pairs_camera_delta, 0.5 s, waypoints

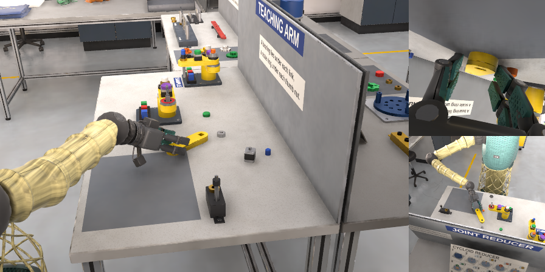R -85 18 1303, 65 16 75, -68 -32 66, 54. Base. Camera 652, -2 -88 -47

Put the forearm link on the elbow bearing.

position x=+0 y=-1 z=+1 rotation rx=+0.1 ry=-0.1 rz=-0.1 grip=-18 | base forward=+0 left=+0 turn_left=+0.0
